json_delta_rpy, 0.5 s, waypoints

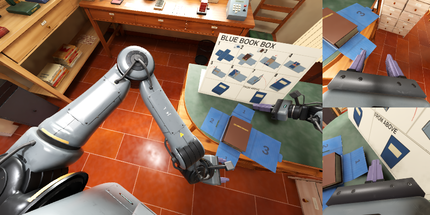R 705 -268 868, 13 74 -66, 98 -17 0, 0. L 317 -210 876, 36 -71 -61, -89 -45 0, 58. Base. Camera 212 32 1421, 36 22 -91, 52 -85 0

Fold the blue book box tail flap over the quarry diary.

{"right": {"position": {"x": 0.2, "y": -0.3, "z": 0.2}}, "left": {"position": {"x": -16.6, "y": 3.7, "z": -33.9}, "rotation": {"roll": 0.1, "pitch": 0.1, "yaw": -0.1}}}
